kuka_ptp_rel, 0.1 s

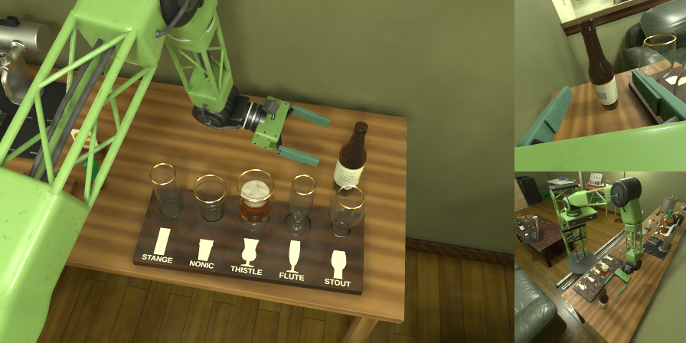R joints -7 68 97 88 -77 -15, 923 -133 151, 21 -96 -21, -98 -21 0, 104. Torso joints 816. Camera 246 -319 1049, 50 25 -83, 46 -89 1

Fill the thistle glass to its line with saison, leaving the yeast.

PTP_REL {A1 -0.16, A2 -0.79, A3 0.43, A4 0.23, A5 -0.03, A6 -0.35}
